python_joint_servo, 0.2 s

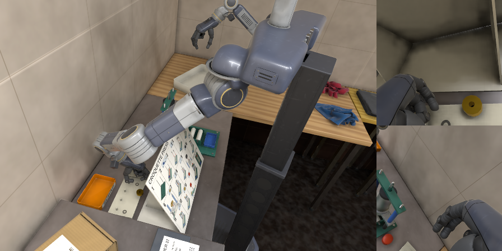R joints 78 71 -57 104 93 -92 -23, 422 -310 1239, 0 0 -100, 71 71 0, 42, tips 15 18 125, 24 76 125, 7 75 125, -10 41 66, -22 39 59. L joints 46 54 -111 46 101 -82 -126, 354 284 827, -16 14 -98, 67 75 0, 15, tips 18 -26 106, 17 -68 108, 6 -44 74, -10 -40 66, -22 -39 59. Torso joints 756. Base. Camera -123 825 1744, 34 -69 -63, -85 -52 10
right.servo_j([1.359, 1.238, -0.992, 1.817, 1.630, -1.604, -0.400])
right.gripper.move(0.042)
right.move_thumb(0.015, 0.018, 0.125)
right.move_index(0.024, 0.076, 0.125)
right.move_middle(0.007, 0.075, 0.125)
right.move_ring(-0.010, 0.041, 0.066)
right.move_little(-0.022, 0.039, 0.059)
left.servo_j([0.796, 0.950, -1.940, 0.795, 1.764, -1.434, -2.207])
left.gripper.move(0.015)
left.move_thumb(0.018, -0.026, 0.106)
left.move_index(0.017, -0.068, 0.108)
left.move_middle(0.006, -0.044, 0.074)
left.move_ring(-0.010, -0.040, 0.066)
left.move_little(-0.022, -0.039, 0.059)
torso.move(0.756)
base.move(0.000, 0.000, 0.000)

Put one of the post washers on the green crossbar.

right.gripper.move(0.043)
right.move_index(0.024, 0.076, 0.126)
right.move_ring(-0.010, 0.040, 0.065)
right.move_little(-0.021, 0.039, 0.059)
left.servo_j([0.754, 0.913, -1.923, 0.709, 1.761, -1.422, -2.251])
left.gripper.move(0.014)
left.move_little(-0.021, -0.039, 0.060)
